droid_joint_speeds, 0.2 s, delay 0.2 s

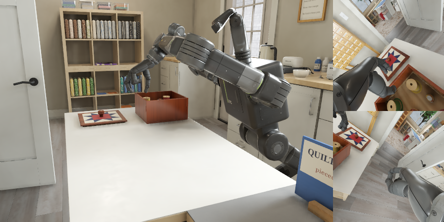R joints 130 86 -65 118 95 -101 31, 401 -396 192, 0 -1 -100, 100 1 0, 0, tips 33 78 95, 29 110 121, 6 40 64, -10 37 59, -22 38 55. L joints 131 7 -90 91 77 -86 79, 538 -80 126, 3 3 -100, -99 10 -3, 45, tips 15 -16 124, 24 -77 125, 6 -77 125, -10 -40 63, -22 -39 56. Torso joints 118. Base. Camera 633 1053 328, -18 -95 -25, -98 19 0

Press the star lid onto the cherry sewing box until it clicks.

[0.00, 0.00, 0.00, 0.00, 0.00, 0.00, 0.00, 1.00, 0.000, 0.000, 0.000, 0.000, 0.000, 0.000, 0.000, 0.000, 0.000, 0.000, 0.000, 0.000, 0.000, 0.000, 0.000, -0.14, -0.27, -0.10, -1.06, 0.09, 0.36, -0.76, 0.54, 0.000, 0.000, 0.000, 0.000, 0.000, 0.000, 0.000, 0.000, 0.000, 0.000, 0.000, 0.007, -0.001, 0.001, 0.006, 0.000, 0.000, 0.000, 0.00]
